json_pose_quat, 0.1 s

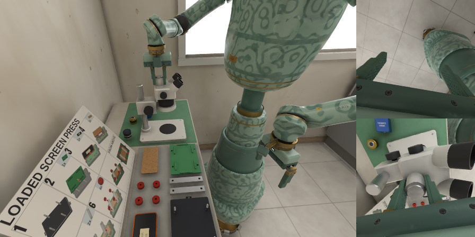R 440 -74 1043, 0 1 -100, -98 19 1, 34. L 138 338 847, 0 0 -100, 0 -100 0, 110. Base. Camera 536 637 1340, -20 -80 -57, -97 25 -2
{"right": {"position": [0.440, -0.074, 1.043], "rotation": [0.002, -0.635, 0.772, 0.005], "gripper": 0.034}, "left": {"position": [0.138, 0.338, 0.847], "rotation": [0.000, -1.000, 0.000, 0.001], "gripper": 0.110}, "base": [0.000, 0.000, 0.000]}

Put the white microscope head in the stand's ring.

{"right": {"position": [0.439, -0.074, 1.042], "rotation": [-0.001, -0.635, 0.772, 0.009], "gripper": 0.024}}
